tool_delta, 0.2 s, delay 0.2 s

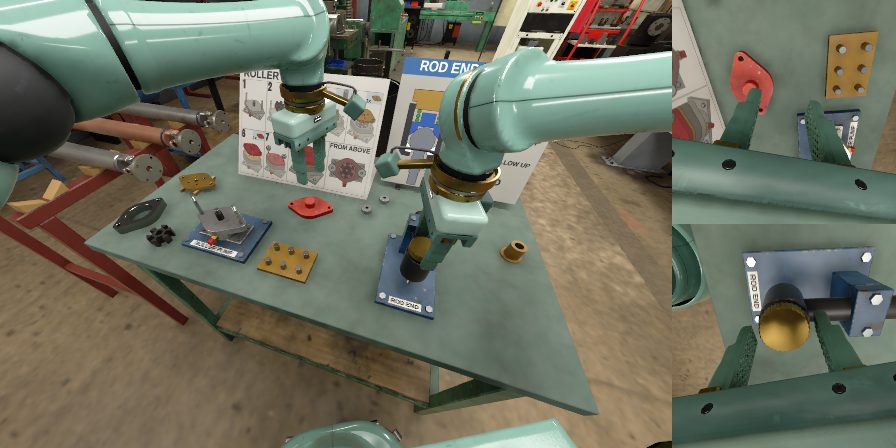R 144 288 218, 0 100 1, 12 -1 99, 56. L -49 255 378, 0 100 0, -58 0 -81, 43. Base. Camera 425, 0 73 68, 100 0 0

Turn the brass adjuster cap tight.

R500500501500500500477 L500500500 B500500500
